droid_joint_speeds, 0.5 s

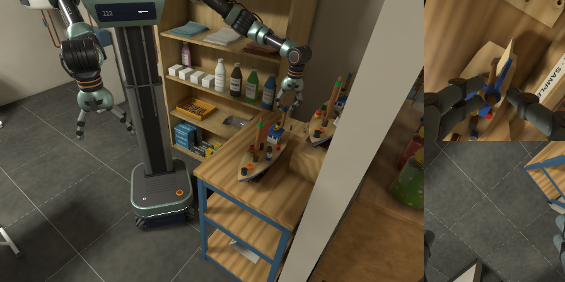R joints 46 -18 64 -13 -110 -82, 614 -87 350, 0 0 -100, 0 100 0, 126, tips 0 -75 146, 12 74 147, -12 74 147. L joints 8 55 63 57 -82 -139, 404 633 219, 0 -4 -100, 44 90 -4, 23, tips 0 21 145, 12 -19 147, -12 -19 146. Torso joints 927. Base. Camera 1268 88 785, -77 18 -62, 23 97 0

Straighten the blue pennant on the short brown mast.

[0.00, 0.00, 0.00, 0.00, 0.00, 0.00, 0.00, 0.000, 0.000, 0.000, 0.000, 0.000, 0.000, 0.000, 0.000, 0.000, -0.04, 0.07, 0.08, 0.07, -0.03, 0.05, 0.74, 0.000, 0.000, 0.000, 0.000, 0.000, 0.000, 0.000, 0.000, 0.000, 0.000, 0.000, 0.000, 0.000]
